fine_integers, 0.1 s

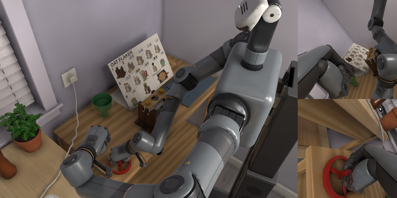R 467 194 29, 14 -22 -97, 85 52 0, 14, tips 17 33 123, 25 63 124, 6 64 124, -13 42 57. L 445 288 322, 13 -51 -85, -21 82 -53, 0, tips 23 -44 80, 24 -48 124, 6 -44 75, -13 -40 67. Base. Camera 57 745 1090, 31 -65 -69, -90 -43 0
46699,19363,2865,14250,25326,-1819,1427,1727,3274,12251,2500,6327,12415,560,6375,12436,-1346,4191,5696,44484,28766,32162,-3711,29370,-8360,0,2328,-4418,8035,2353,-4776,12405,560,-4386,7482,-1311,-4032,6679,0,0,0

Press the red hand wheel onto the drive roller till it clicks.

46754,19292,5147,14248,25323,-1820,0,2043,6058,11116,2405,4774,11877,560,4714,11687,-1323,4113,5746,44470,28759,32170,-3711,29369,-8359,0,2334,-4469,7998,2355,-4687,12382,560,-4333,7513,-1303,-3978,6627,3,0,-3
